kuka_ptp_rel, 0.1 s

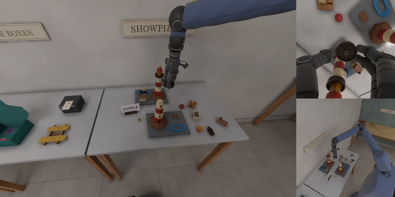R joints 120 27 -118 105 -71 22 19, 756 -112 209, 1 0 -100, -83 56 -1, 49, tips 0 -36 176, 15 36 178, -15 36 178. Torso joints 630. Base. Camera 140 -1 650, 72 4 -69, 5 -100 0

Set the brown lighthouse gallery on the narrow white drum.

PTP_REL {A1 1.10, A2 -0.13, A3 1.06, A4 2.23, A5 -0.18, A6 0.70, A7 2.46}
GRIP(34.5)
SET_torso({t1 -1.7})
